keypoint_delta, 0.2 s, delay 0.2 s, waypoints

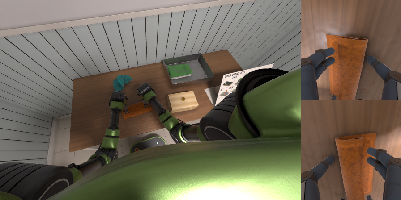R -45 833 377, 7 98 -21, 31 -22 -93, 69, tips 0 -44 146, 12 43 147, -12 43 146. L -204 833 322, 7 97 -21, -31 22 92, 70, tips 0 44 146, 12 -43 146, -12 -43 146. Base. Camera 875, 0 90 43, 100 0 0

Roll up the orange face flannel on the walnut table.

R495516515511499469505486487t500505500i500496500m500496500 L495516515510501471505488487t500497500i500503500m500503500 B500500500
